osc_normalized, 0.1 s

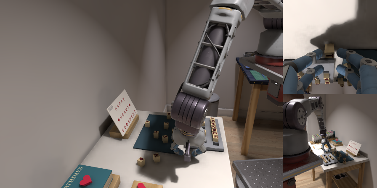R 649 306 33, -13 -48 -87, 97 -25 0, 26, tips 18 -21 147, 18 21 147, -18 21 147, -18 -21 147. Base. Camera 800 862 491, 0 -92 -40, -100 3 -6

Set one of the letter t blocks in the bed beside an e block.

[0.000, -0.003, -0.003, -0.001, -0.007, 0.007, 0.67, 0.000, 0.016, 0.000, 0.000, -0.019, 0.000, 0.000, -0.017, 0.001, 0.000, 0.016, 0.000, 0.000, 0.000, 0.000]
